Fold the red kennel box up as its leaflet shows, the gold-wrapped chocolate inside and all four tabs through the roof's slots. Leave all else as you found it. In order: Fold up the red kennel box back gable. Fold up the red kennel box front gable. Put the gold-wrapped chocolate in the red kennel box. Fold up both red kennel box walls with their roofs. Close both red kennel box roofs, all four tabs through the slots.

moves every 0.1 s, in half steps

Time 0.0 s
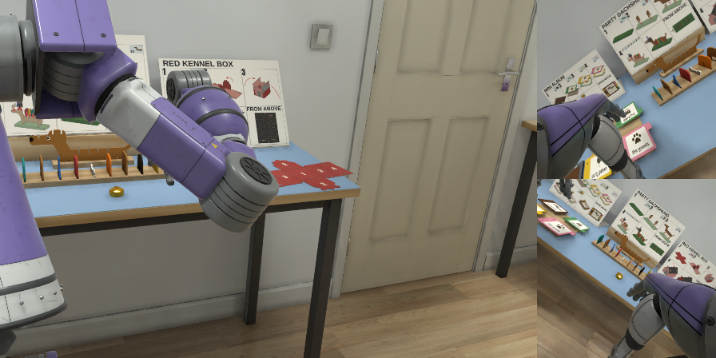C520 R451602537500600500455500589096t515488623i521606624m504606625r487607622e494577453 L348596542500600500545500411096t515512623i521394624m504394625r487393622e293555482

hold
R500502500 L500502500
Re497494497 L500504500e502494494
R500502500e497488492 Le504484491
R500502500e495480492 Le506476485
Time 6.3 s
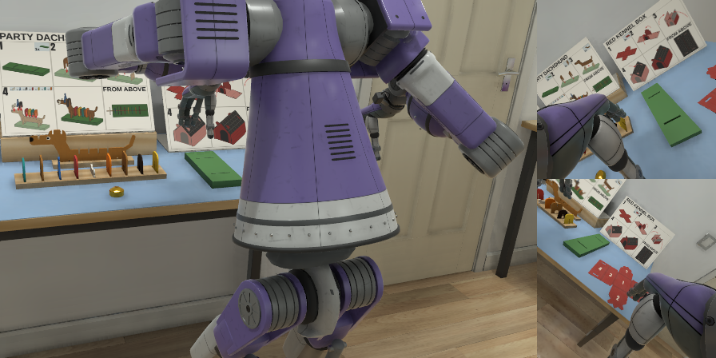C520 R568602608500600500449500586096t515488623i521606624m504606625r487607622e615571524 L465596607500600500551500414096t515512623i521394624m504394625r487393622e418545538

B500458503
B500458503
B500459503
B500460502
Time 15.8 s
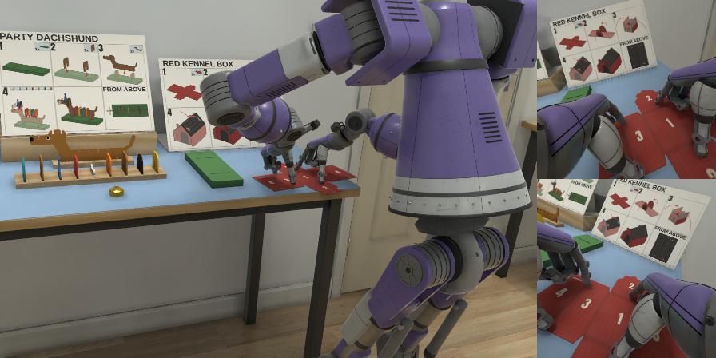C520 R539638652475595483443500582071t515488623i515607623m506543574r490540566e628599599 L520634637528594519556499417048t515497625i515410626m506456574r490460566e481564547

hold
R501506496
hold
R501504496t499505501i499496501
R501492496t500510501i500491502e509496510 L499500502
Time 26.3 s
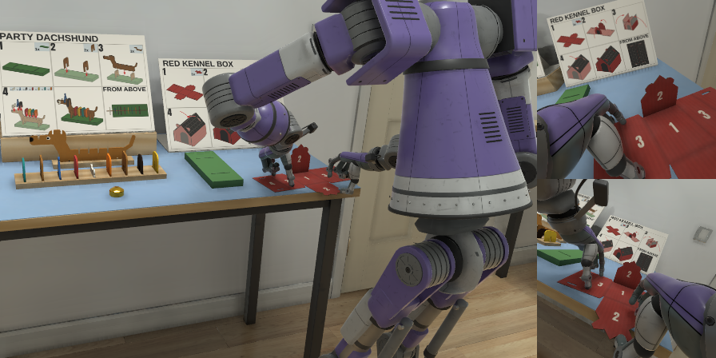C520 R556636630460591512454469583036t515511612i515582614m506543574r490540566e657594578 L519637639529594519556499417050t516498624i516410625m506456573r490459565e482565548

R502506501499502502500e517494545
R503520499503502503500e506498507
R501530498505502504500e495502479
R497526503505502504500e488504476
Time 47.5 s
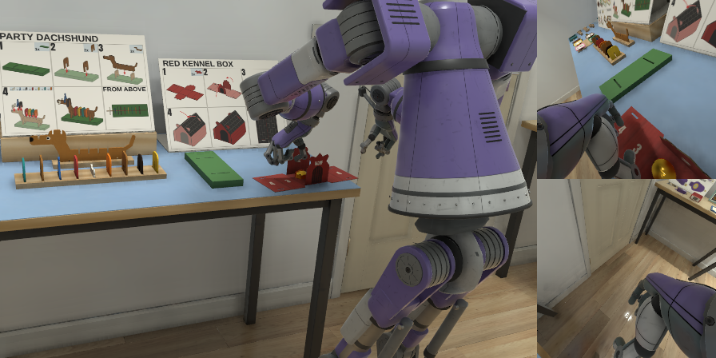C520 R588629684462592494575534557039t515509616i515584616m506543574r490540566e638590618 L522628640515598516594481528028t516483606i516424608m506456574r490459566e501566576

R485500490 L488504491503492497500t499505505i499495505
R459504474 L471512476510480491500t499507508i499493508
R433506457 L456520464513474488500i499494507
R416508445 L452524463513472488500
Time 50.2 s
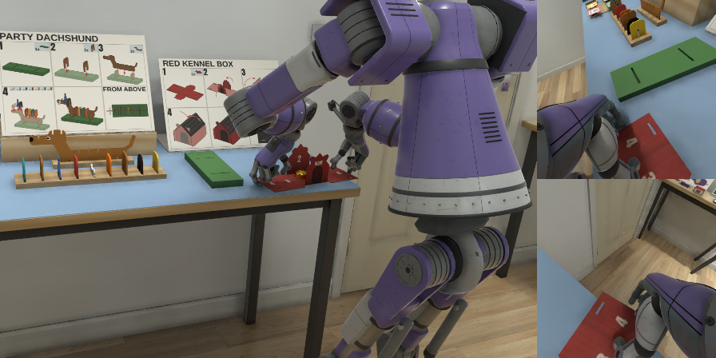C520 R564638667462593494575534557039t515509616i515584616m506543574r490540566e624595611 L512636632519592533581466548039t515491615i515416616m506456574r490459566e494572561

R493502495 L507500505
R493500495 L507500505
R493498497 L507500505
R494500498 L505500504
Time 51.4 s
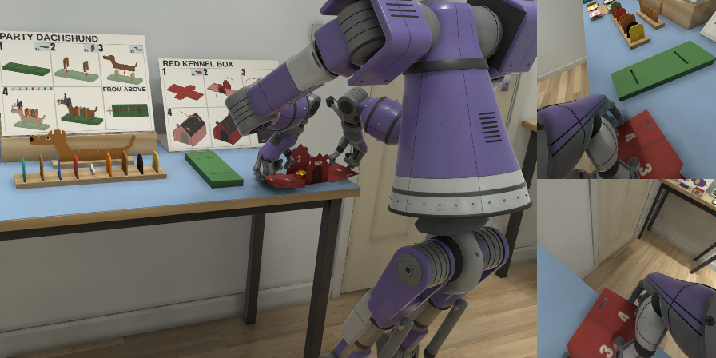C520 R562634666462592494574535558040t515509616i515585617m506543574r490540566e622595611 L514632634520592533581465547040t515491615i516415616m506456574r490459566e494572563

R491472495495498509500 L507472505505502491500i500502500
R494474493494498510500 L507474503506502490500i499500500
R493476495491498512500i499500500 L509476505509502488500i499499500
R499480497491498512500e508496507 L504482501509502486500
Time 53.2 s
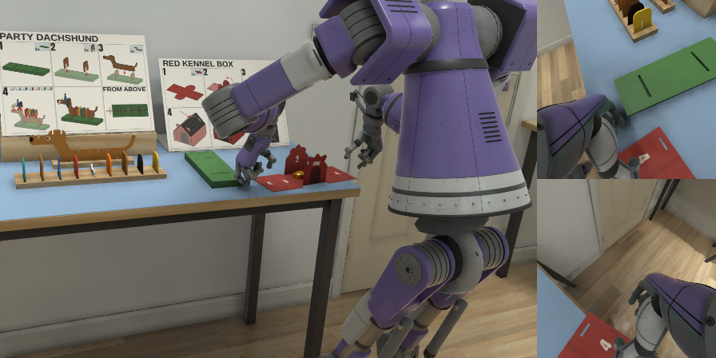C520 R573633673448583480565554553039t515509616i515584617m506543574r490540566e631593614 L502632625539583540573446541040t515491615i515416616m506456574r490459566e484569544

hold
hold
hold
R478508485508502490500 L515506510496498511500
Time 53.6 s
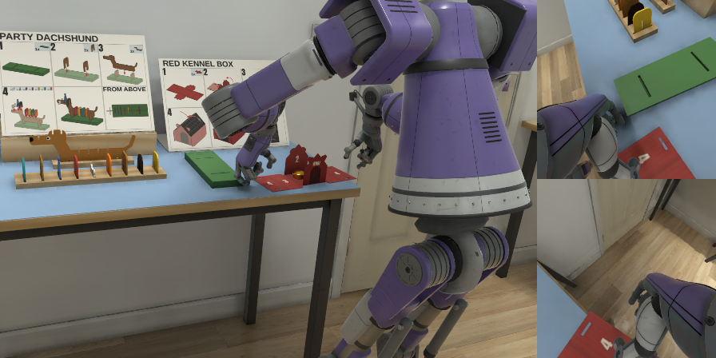C520 R573633673448583480565554553039t515509616i515584617m506543574r490540566e631593614 L502632625539583540573446541040t515491615i515416616m506456574r490459566e484569544

R457516473516504480500 L529512520490496522500
R452518469519504479500 L533512525488496525500
R462514477515504482500 L526510521490496522500
R471512480511502487500 L522508515494498517500
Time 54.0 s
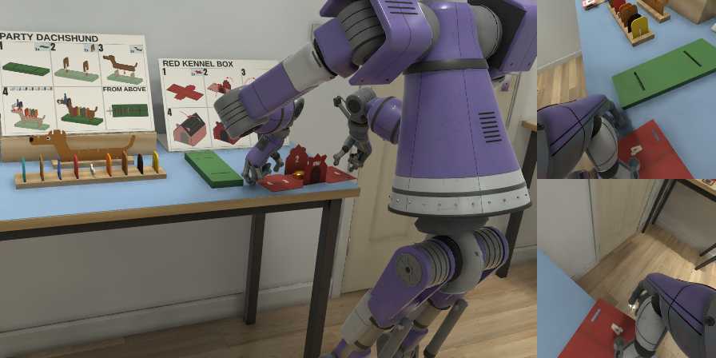C520 R565636668459591491573539557039t515509616i515584617m506543574r490540566e624595611 L507635629525590535579460546040t515491615i515416616m506456574r490459566e490572555

R478508485508502490500 L517506511495498513500
R486504491e494498504 L512504509
R490502494e502496511 L509502505
R493500497e506496513 L509502505
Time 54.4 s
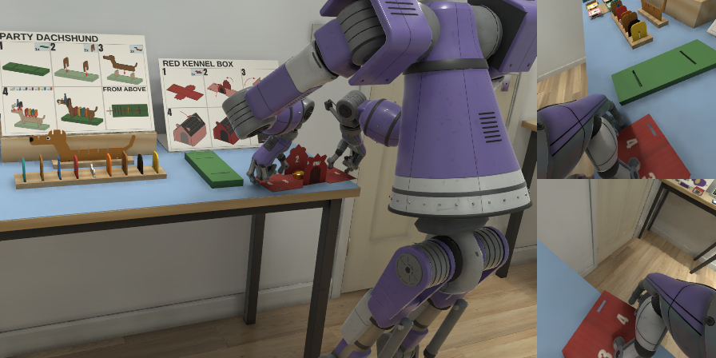C520 R562637666463593495575533557039t515509616i515584617m506543574r490540566e622595611 L510635631519592533581466548040t515491615i515416616m506456574r490459566e494573559

R493500495e505496510 L507500505
R493500495 L505500504
R495500496 L505500504
hold
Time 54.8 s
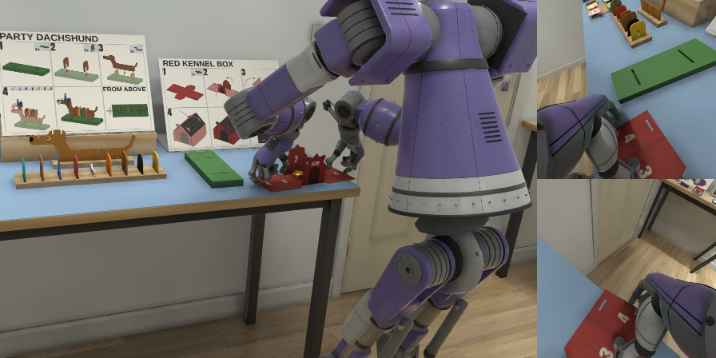C520 R561637665463593494575533557040t515509616i514585616m506543574r490540566e622594612 L511636632519592533581466548040t515491615i515414616m506456574r490459566e494573560

R496500499i501499500 L504500501
L504500501i501502500
Li501503500
hold
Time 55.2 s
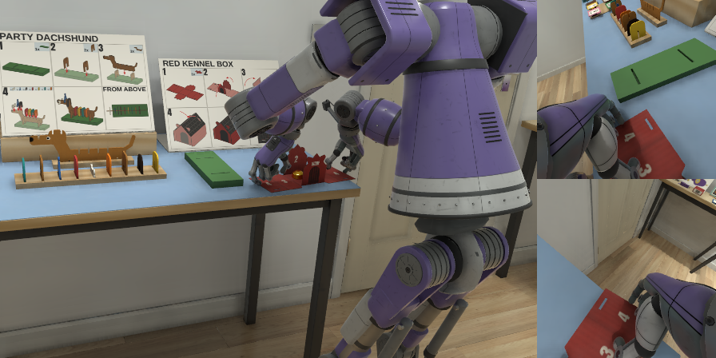C520 R560637665463593494575533557040t515509616i515586616m506543574r490540566e622594612 L511636632519592533581466548041t515491615i515413617m506456574r490459566e495573561

Ri500497500 Li500505500
hold
Li500506500
Ri500496500
L502502501i500506499
L502504501i500506499
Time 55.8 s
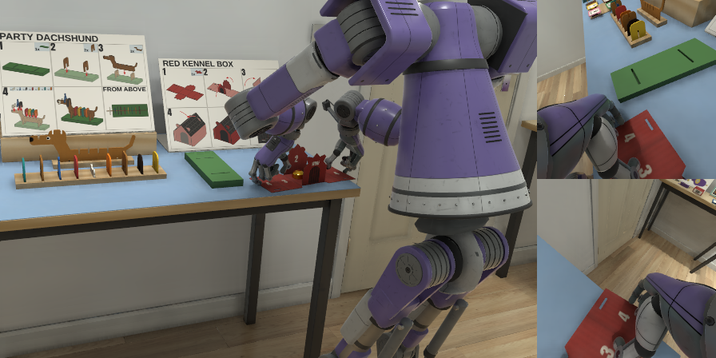C520 R560637665463593494575533557040t515509616i515586616m506543574r490540566e622594612 L511636632519593533581466548040t515491615i515414617m506456574r490459566e495573561

L502506501
Ri501495500 L502506501i501506500
hold
hold
Ri500494500
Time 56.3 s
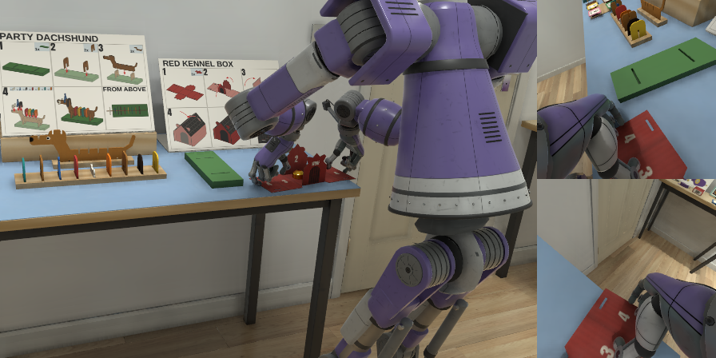C520 R560637665463593495575533557040t515509616i515586616m506543574r490540566e622594612 L511636632519593533581467548040t515491615i515416616m506456574r490459566e495574560

hold
hold
hold
Ri501495499
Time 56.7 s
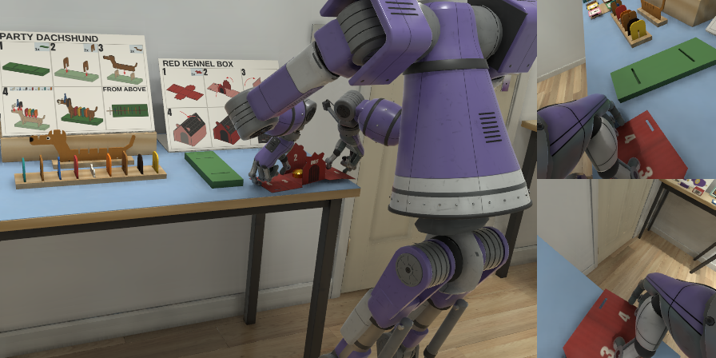C520 R560637665463593495575533557039t515509616i515584617m506543574r490540566e622594612 L511636632519593533581467548039t515491615i515416616m506456574r490459566e495574560

L503502503
hold
Li500502500
Ri500498500
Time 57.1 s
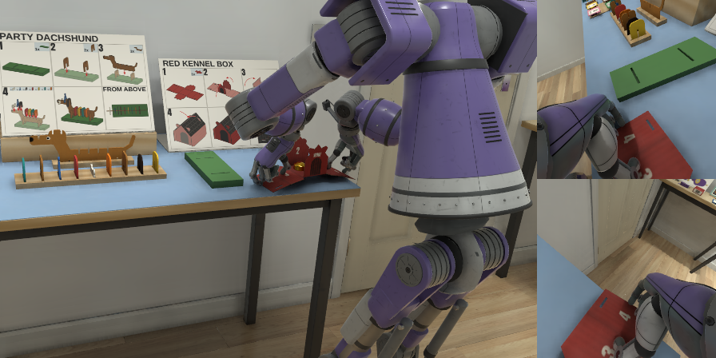C520 R560637665463593494575534557039t515509616i515582616m506543574r490540566e622594612 L511637632519592533581466548038t515491615i515418616m506456574r490459566e495574561

R498498499 L500498500i500501500
R498496499 L500496500i500500501
R498492499i500499501 L500490500
R501488498 L502486501i499500500
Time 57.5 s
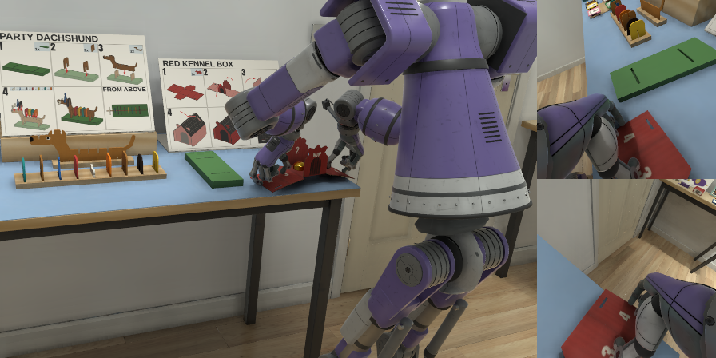C520 R560636665463593494575534557039t515509616i515583616m506543574r490540566e622594612 L512636632519592533581466548039t515491615i515417617m506456574r490459566e495573561

R499484497499500502500 L502482501
R498480499499500504500i500499500 L504480501501500498500
R494478498498500506500 L503478503502502494500
R495478496496498505500 L505478504505502493500
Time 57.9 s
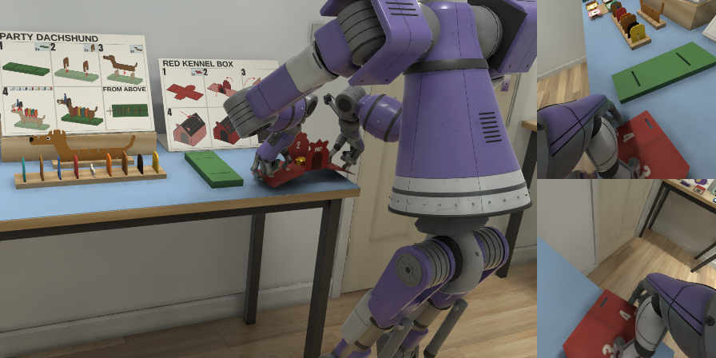C520 R560632664461592494574536557039t515509616i515584617m506543574r490540566e622594613 L512631633521592533581464547040t515491615i514416617m506456574r490459566e494573560

R494478493495498507500 L507478505505502493500i501502499
R491478495495498509500i501498499 L509478505505502491500
R491480495492498510500 L509480505506502490500
R491482495491496512500i501496499 L509482505509502488500
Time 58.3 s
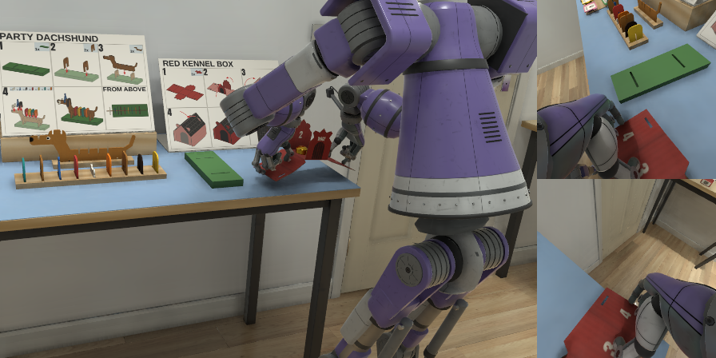C520 R558628663456589489571542556040t515509615i515586616m506543574r490540566e622594613 L514627633527589537579458544040t516490615i515414616m506456574r490459566e492572559

R493488495 L507488505505502491500i501504500
Ri500496500 Li500502500
Ri499500500 Li500499500
Ri499502501
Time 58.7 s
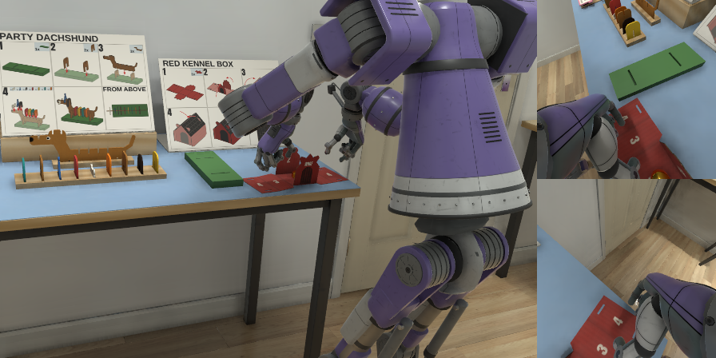C520 R557626662453587487569546556038t515509616i515582616m506543574r490540566e622594613 L515625634530587539578454543039t515491615i515417616m506456574r490459566e491572558

hold
Ri500501500
R498500499499500502500e505498504 L503502503503500499500
R491504495499502504500e504498506 L512510513505502493500
R485506490498502506500e502498505 L520518520506504490500
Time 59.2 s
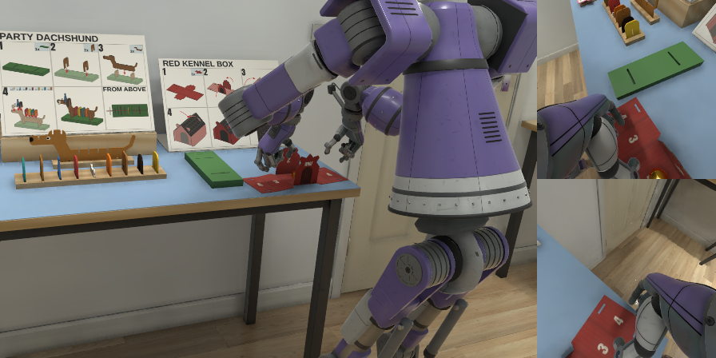C520 R556626662452587487569547556039t515509616i515584616m506543574r490540566e622594613 L516626635532586540577452541039t515491615i515416616m506456574r490459566e492572558

R482508487496500505500e501498503 L527526525506504490500
R481506488495500507500e499498502 L529528524505502491500
R482506487495498509500 L526528521504502495500
R482508487495498509500 L520526514503502497500
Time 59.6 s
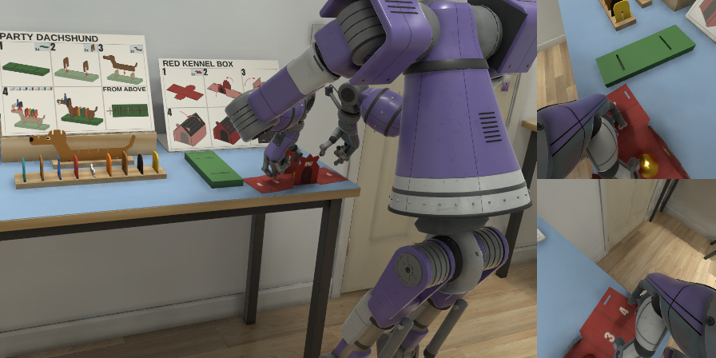C520 R552628659448584484566552554039t515509616i515584616m506543574r490540566e622593613 L521631640538582542575446538039t515491615i515416616m506456574r490459566e496575560

R478510485495498507500 L512520509
R474512484e496498505 L505514504
R472516483e498494512
R476518484e495496509 L499500497499498502500i500499501
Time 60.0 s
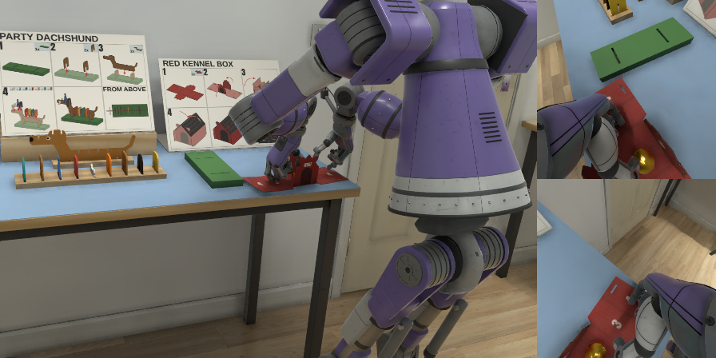C520 R547630656446582482564555554039t515509616i515584616m506543574r490540566e621593614 L523634642539582543575445537039t515491615i515417616m506456574r490459566e497576561

R476520484e495496507 L491490490496498505500
R479518488e498496510 L480482480492498510500
R488516493e500496506 L466480466491498512500e475484488
R495512496 L455490455491498512500e469484475
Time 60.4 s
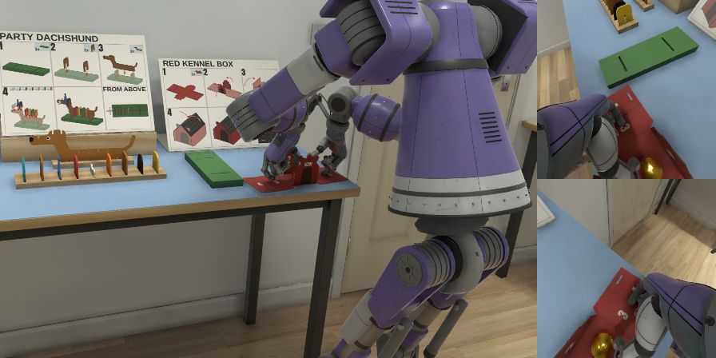C520 R543634653446582482564555554039t515509616i515584616m506543574r490540566e620593615 L519632637533586540577451540040t515491615i515415617m506456574r490459566e495574560

L447496454493498512500e468486466
R502502501501500498500 L446504456493498512500
R509494505505502493500i500501501 L454508463491498512500
R518488513508504486500i500502501 L463508473492496510500
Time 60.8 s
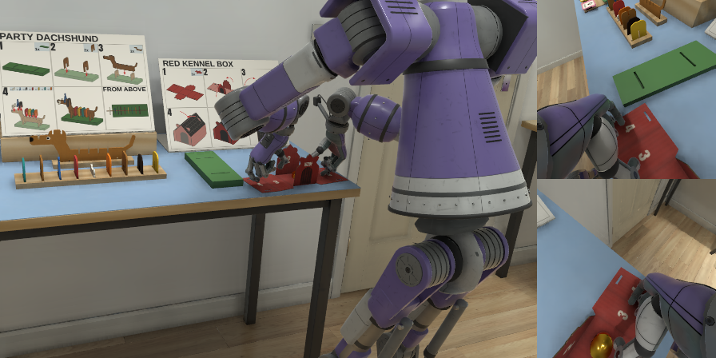C520 R544634653447583483566552554039t515509616i515583616m506543574r490540566e620592615 L508632628525590536580460544040t515491615i515415617m506456574r490459566e490572554

R534486524511504483500 L473508481495498509500
R543494527512504481500 L482508487
R543502527512504481500 L488510491496500505500
R534508524510504485500 L493508495
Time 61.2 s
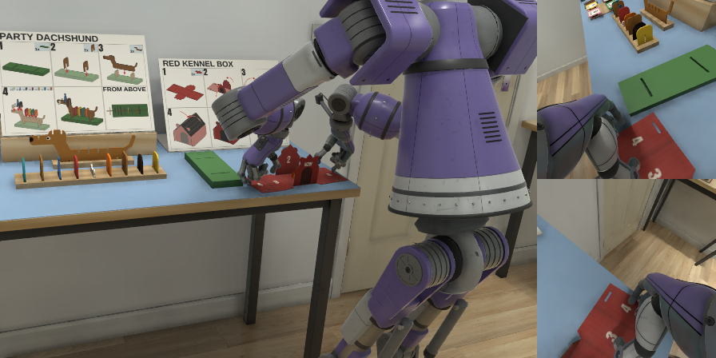C520 R552633659458590491573539556040t515509616i515585617m506543574r490540566e621591618 L504634625521592533582465546040t515491615i515415617m506456574r490459566e489572552

R525510518506502490500
R515510510504500495500 L498502499
R509506505 L500502500
R504504501
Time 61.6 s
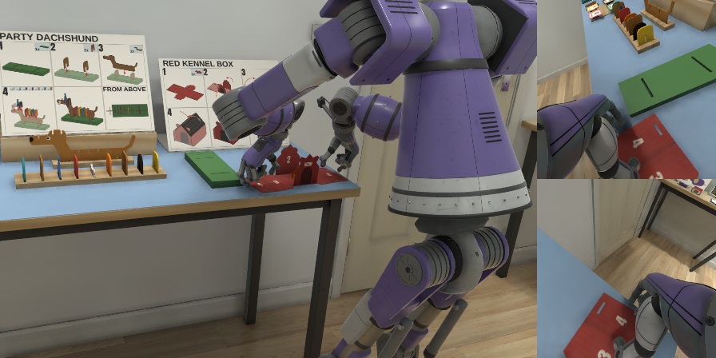C520 R556635662462593495575534557040t515509616i515585617m506543574r490540566e623591619 L503635625520592532582466546040t515491615i515415617m506456574r490459566e489572552

hold
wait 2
R498502499 L502502501
R495506502 L505508504500498500500
R492508503 L507514505
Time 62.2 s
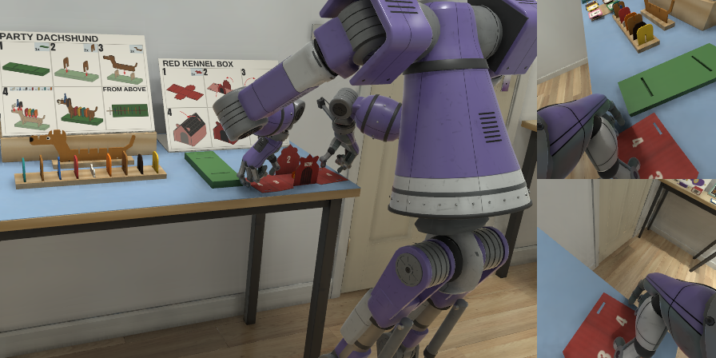C520 R556636662462593495575534557040t515509616i515585617m506543574r490540566e622591618 L504635625520592532582466547040t515491615i515415617m506456574r490459566e489572552

R493508502 L507512505
R494506498 L504506501
L504506501
R495504496i499500500 L506504502
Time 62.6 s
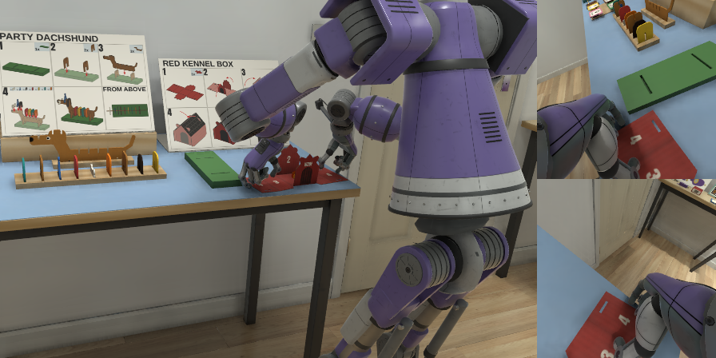C520 R555636662463593496575533557039t515509616i515584617m506543574r490540566e621591618 L505636625519593532582466547039t515491615i515416616m506456574r490459566e490573553

R495502496
R493502495 L507502503i499499500
R493502495 L507502505
R494500498 L507502505
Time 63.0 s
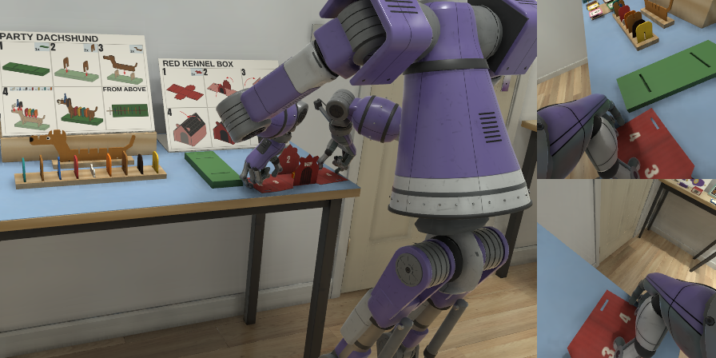C520 R554636661463593495575533557039t515509616i514584616m506543574r490540566e621591618 L506636626519593532582466547040t515491615i515416616m506456574r490459566e491573554

R494500498i501500500 L506502502
R496502499 L506502502
L504502501
Li500501501
